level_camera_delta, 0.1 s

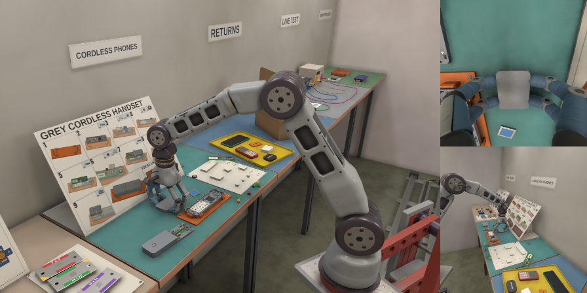R -157 664 997, 2 100 -3, -83 3 55, 47, tips 18 -31 135, 18 31 133, -18 31 132, -18 -31 132. Base. Camera 1467, 1 41 91, 100 -2 0

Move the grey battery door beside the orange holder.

R500500500500500500486t500501500i500499501m500499501r500501501 B500500500
